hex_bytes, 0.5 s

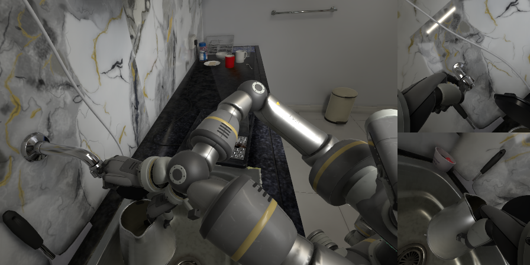R -136 532 339, -3 100 2, -99 -3 -11, 0, tips 12 33 104, 15 44 104, 4 43 105, -11 43 103, -24 56 92. L -208 343 330, -57 80 18, 77 60 -22, 0, tips 28 -65 79, 15 -82 105, 4 -34 54, -8 -32 49, -18 -31 46. Camera 588, -4 56 83, 100 7 0

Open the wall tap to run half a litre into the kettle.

800800800800800800FF680080080080080080080080080080080080080F7F18007E283C7B3800800800FFF8008008007FF7F67EE800800800800800800800800800
